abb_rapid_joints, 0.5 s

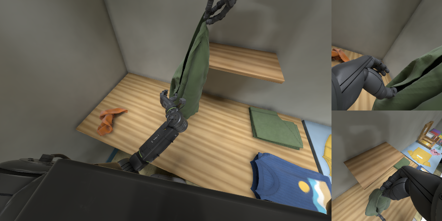R joints 149 1 -136 69 130 -81 135, 573 -41 632, 36 36 -86, 17 -93 -31, 0, tips 9 34 105, 19 41 105, 4 48 106, -11 39 102, -24 40 92. L joints 8 -2 -39 109 -63 -74 138, 537 57 309, 93 -23 -28, -24 -97 0, 40, tips 13 -13 104, 17 -66 105, 3 -66 105, -11 -66 102, -23 -68 92. Torso joints 884. Base. Head 10 55. Camera 125 12 743, 56 10 -82, 18 -98 0
T_ROB_R: MoveAbsJ [148.6,1.0,-135.5,69.5,129.6,-81.1,134.7], vmax, fine, tool0;
T_ROB_R: g_MoveTo 0.0;
T_ROB_R: Set_thumb [8.8,34.0,104.8];
T_ROB_R: Set_index [19.0,40.6,105.0];
T_ROB_R: Set_middle [4.4,47.5,105.8];
T_ROB_R: Set_ring [-10.7,38.5,102.0];
T_ROB_R: Set_little [-23.5,39.9,91.9];
T_ROB_L: MoveAbsJ [8.0,-2.0,-39.2,108.8,-63.1,-74.3,137.9], vmax, fine, tool0;
T_ROB_L: g_MoveTo 40.3;
T_ROB_L: Set_thumb [12.9,-13.1,103.9];
T_ROB_L: Set_index [17.3,-65.8,104.9];
T_ROB_L: Set_middle [3.5,-66.1,105.0];
T_ROB_L: Set_ring [-10.5,-66.4,102.4];
T_ROB_L: Set_little [-23.2,-67.6,91.5];
Set_torso [884.1];
Set_base [0.0,0.0,0.0];
Set_head [10.1,55.1];

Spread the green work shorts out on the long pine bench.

T_ROB_R: MoveAbsJ [148.7,1.0,-135.5,69.4,129.7,-81.2,134.7], vmax, fine, tool0;
T_ROB_R: Set_thumb [16.2,63.6,90.1];
T_ROB_R: Set_index [15.0,24.5,96.6];
T_ROB_R: Set_middle [4.3,37.7,101.1];
T_ROB_R: Set_ring [-10.6,38.7,101.8];
T_ROB_R: Set_little [-23.5,39.8,91.9];
T_ROB_L: MoveAbsJ [9.4,-0.6,-37.7,107.5,-61.0,-73.1,138.5], vmax, fine, tool0;
T_ROB_L: g_MoveTo 40.1;
T_ROB_L: Set_thumb [13.0,-12.8,103.9];
T_ROB_L: Set_index [17.2,-66.0,105.0];
T_ROB_L: Set_middle [3.5,-66.5,104.7];
T_ROB_L: Set_ring [-10.6,-66.4,102.3];
T_ROB_L: Set_little [-23.2,-68.4,91.7];
Set_base [-0.1,-0.1,0.0];
Set_head [10.1,55.0];
